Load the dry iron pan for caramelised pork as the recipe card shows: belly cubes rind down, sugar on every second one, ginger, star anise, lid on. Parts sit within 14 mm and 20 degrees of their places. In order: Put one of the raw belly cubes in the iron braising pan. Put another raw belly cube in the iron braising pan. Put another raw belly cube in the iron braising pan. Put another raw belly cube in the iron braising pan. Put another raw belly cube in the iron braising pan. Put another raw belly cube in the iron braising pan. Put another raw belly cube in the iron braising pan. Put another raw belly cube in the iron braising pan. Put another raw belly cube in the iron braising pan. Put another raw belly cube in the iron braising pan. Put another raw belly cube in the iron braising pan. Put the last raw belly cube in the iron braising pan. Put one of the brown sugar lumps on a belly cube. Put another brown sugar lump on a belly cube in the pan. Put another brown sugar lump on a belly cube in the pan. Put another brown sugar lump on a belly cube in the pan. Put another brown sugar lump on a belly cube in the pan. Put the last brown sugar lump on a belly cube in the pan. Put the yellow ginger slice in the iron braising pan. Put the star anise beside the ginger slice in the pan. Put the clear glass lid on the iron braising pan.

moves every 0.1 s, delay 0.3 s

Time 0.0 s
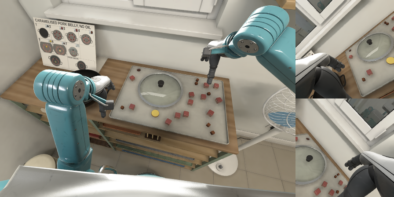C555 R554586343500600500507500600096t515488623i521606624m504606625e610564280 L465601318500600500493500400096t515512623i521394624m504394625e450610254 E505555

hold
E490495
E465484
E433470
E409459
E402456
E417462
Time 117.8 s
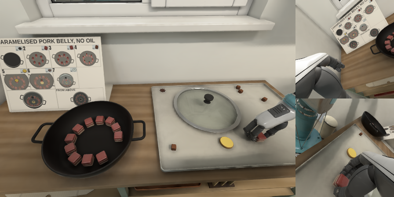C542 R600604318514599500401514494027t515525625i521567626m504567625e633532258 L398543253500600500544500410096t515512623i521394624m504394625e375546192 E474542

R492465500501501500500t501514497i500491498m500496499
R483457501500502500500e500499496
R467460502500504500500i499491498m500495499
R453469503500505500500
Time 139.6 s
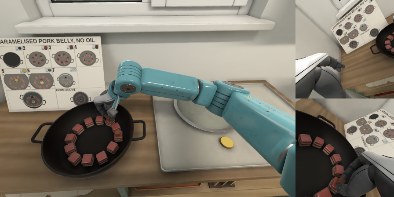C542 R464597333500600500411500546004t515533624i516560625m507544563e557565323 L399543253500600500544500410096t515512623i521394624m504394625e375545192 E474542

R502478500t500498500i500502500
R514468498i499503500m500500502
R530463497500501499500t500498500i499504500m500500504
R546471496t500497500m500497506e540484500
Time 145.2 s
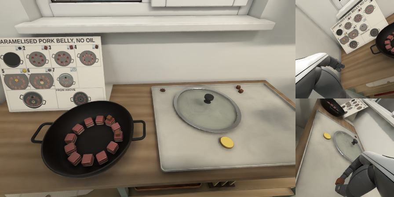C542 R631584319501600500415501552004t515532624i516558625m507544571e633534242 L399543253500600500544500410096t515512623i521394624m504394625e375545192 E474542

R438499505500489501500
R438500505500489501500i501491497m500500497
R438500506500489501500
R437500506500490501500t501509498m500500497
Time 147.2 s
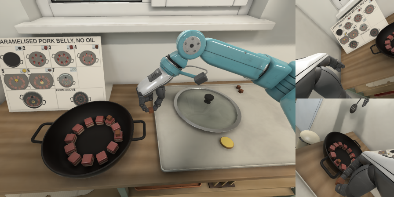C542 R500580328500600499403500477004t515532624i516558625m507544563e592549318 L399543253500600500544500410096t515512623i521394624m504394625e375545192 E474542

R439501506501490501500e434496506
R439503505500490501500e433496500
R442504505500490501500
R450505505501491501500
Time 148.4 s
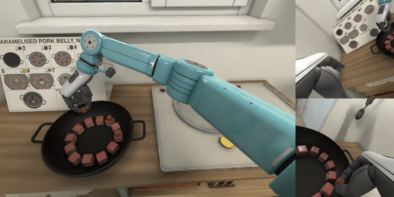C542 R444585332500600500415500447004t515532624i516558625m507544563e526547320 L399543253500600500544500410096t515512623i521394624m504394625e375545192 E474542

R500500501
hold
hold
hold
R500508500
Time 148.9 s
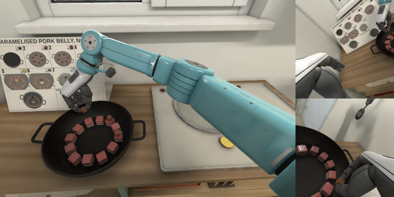C542 R444585333500600500415500447004t515532624i516558625m507544563e526547320 L399543253500600500544500410096t515512623i521394624m504394625e375545192 E474542

R500516500
R501524500t502510497i501492497m500501499
R501526500
R500521500
R500514500t501507498i501494498
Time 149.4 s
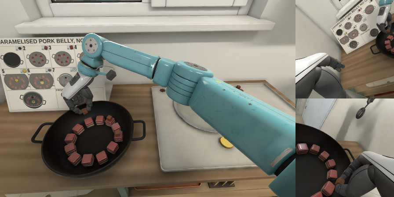C542 R444588333500600500415500447004t515532624i516558625m507544563e526549320 L398543253500600500544500410096t515512623i521394624m504394625e375545192 E474542

R500508500t500502500i500498500
Rt500499500i500501500
Rt500498500i500501500
R500499500t500498500i500502500
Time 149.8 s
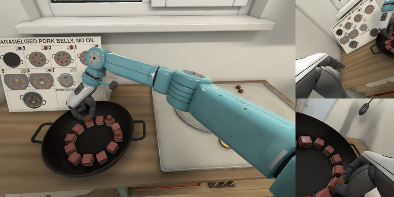C542 R444597332500600500415500447004t516533624i516558625m507545562e527554319 L399543253500600500544500410096t515512623i521394624m504394625e375545192 E474542

R500490500t500497500i500502500
R502478500i500502500
R514467498500502500500i500503500m500500502e520484510
R530464496500506500500t499499500i499504500m500498507
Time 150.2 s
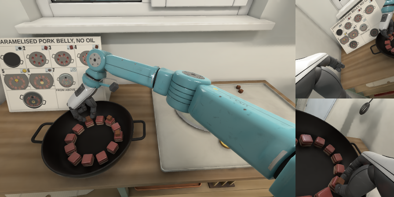C542 R444598333500600500415500447007t516530624i516560625m507545562e527554319 L399543253500600500544500410096t515512623i521394624m504394625e375545192 E474542

R546471494500509500500t499498500i499505500m500499505
R557482493499512499500m499499507
R562491492499513499500m499501504
R564496491499513500500e572501499
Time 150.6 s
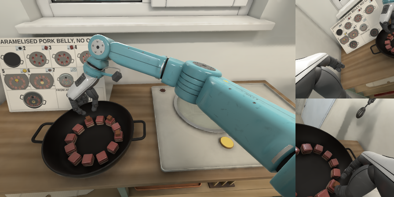C542 R450586332500600500413500450011t516528624i516564625m507545565e535549323 L399543253500600500544500410096t515512623i521394624m504394625e375545192 E474542

R564499491499513500500m500500502e572499492
R564500491499513500500m500500502e570499485
R564501491499512499500e567498479
R564501491499512499500m500500502e565495472
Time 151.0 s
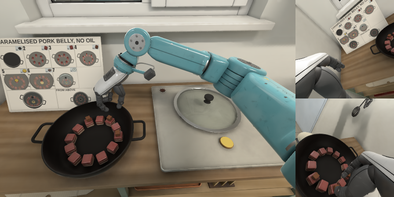C542 R475580329500600501406500467014t515527624i515568625m506544571e564549326 L398543253500600500544500410096t515512623i521394624m504394625e375546192 E474542

R564500492499513499500e565492464
R564500491499513500500
R564500491499513500500
R564501492499513499500
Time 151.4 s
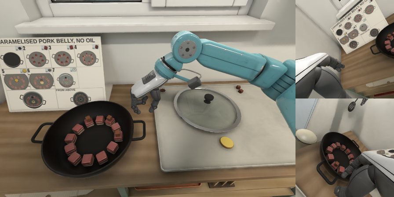C542 R502580326500600501401500485014t515526624i515568625m506544573e594548318 L398543253500600500544500410096t515512623i521394624m504394625e375545192 E474542

R564501492499513499500
R563500491499513499500
R563500491499512499500e528478430
R563500492499512500500e518483432
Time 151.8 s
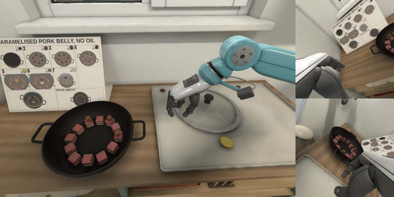C542 R529580322499600501400499504014t515526624i515568625m506544574e619542297 L398543253500600500544500410096t515512623i521394624m504394625e375546192 E474542

R563500492500513500500e511488433
R564500492500513499500
R563500492499513499500
R563500492499513499500
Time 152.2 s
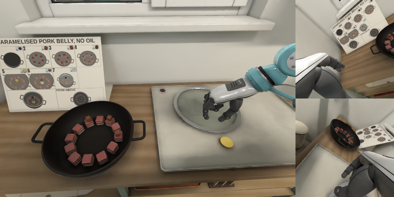C542 R556580319499600500403499523014t515526624i515568625m506544574e632532267 L398543253500600500544500410096t515512623i521394624m504394625e375546192 E474542

R563500492500513499500
R563500492500513499500
R563500492499513500500
R564501492499513500500
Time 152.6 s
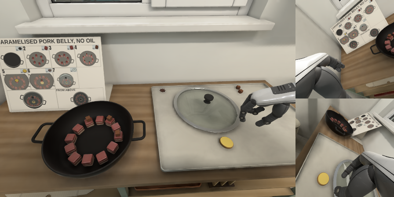C542 R583580316500600500409500541014t515526624i515568625m506544574e633530243 L398543253500600500544500410096t515512623i521394624m504394625e375546192 E474542

R563501492500513499500
R563502492500513499500
R562504493500512499500
R560507493499512499500
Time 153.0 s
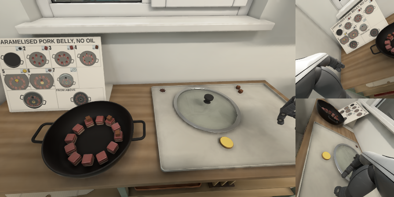C542 R610580312499600500418499558014t515526624i515568625m506544574e630531230 L398543253500600500544500410096t515512623i521394624m504394625e375546192 E474542

R551511494499511499500
R540514495500509499500
R526515498500505499500
R513514500
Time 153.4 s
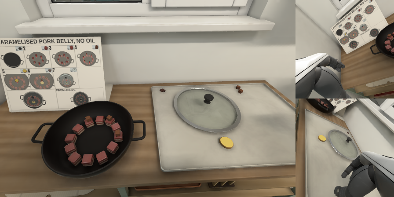C542 R637582309499600500430499572014t515526624i515568625m506544574e630533229 L398543253500600500544500410096t515512623i521394624m504394625e375546192 E474542

R505509500499501499500
hold
hold
hold
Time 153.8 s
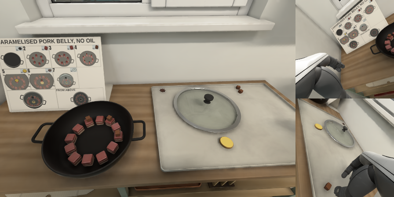C542 R649588308499600500437499577014t515526624i515568625m506544574e631537231 L398543253500600500544500410096t515512623i521394624m504394625e375546192 E474542

R498506501
R496513502
R495521503
R495527503
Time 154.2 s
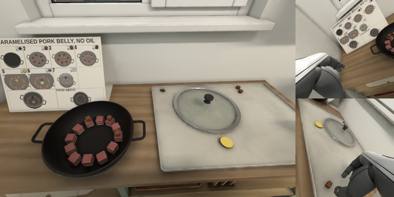C542 R649589307500600500437500578014t515526624i515568625m506544574e631537231 L398543253500600500544500410096t515512623i521394624m504394625e375546192 E474542

R496526503
R497522502t500501500i500498500
R499516501t500504500i500495500
R500510500
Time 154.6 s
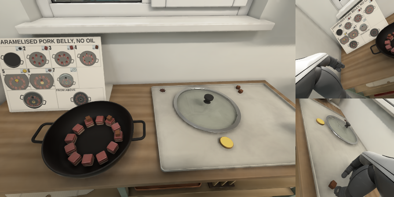C542 R647597308500600500437500578014t515526624i515568625m506544574e631540231 L398543253500600500544500410096t515512623i521394624m504394625e375546192 E474542

R500505500i500495500
Rt500503500i501495500
Ri501495500
R500498500t500503500i501495500
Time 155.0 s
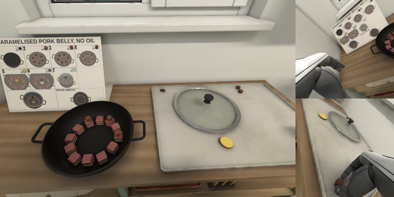C542 R647604309500600500437500578009t515529624i515564625m506544574e631543232 L398543253500600500544500410096t515512623i521394624m504394625e375546192 E474542

R500489500t499500500i500498499
R499478500t500504499i500495498m500500499
R492464502500499500500t501508498i501492497m500500497
R482455505500498500500t501510497i501491497
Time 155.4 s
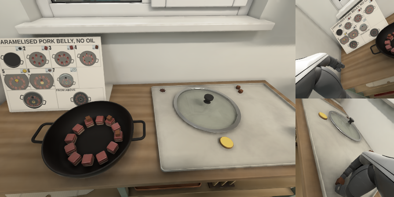C542 R647604309500600500437500578005t515531624i516560626m506544574e631543232 L398543253500600500544500410096t515512623i521394624m504394625e375546192 E474542

R467458510500496500500t501511497m500500497
R454468514500494500500m500500497
R445480516500493500500m500500497
R441489516500492500500m500500497
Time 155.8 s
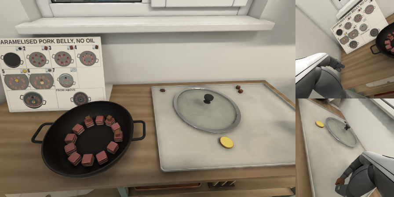C542 R643591310500600500436500577004t515532624i516558625m506544572e631537230 L398543253500600500544500410096t515512623i521394624m504394625e375546192 E474542

R439495515500492501500
R438498514501492501500m500500497
R438500513501492501500
R438500512500492501500
